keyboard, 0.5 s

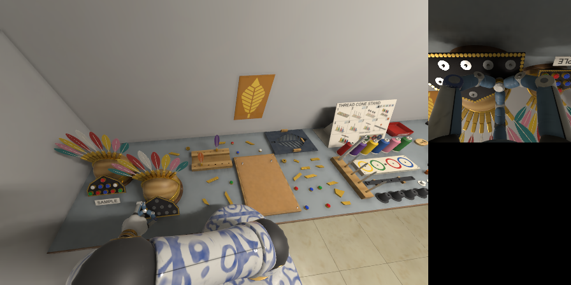R -313 689 209, -9 61 78, -89 -40 21, 16, tips 0 -17 131, 13 9 130, -13 9 131. Base. Camera 1609, 0 74 67, 100 0 0

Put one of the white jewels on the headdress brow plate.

> a1 f4 w5 x15 thumb 0 -4 2 index 4 4 3 middle -4 2 3
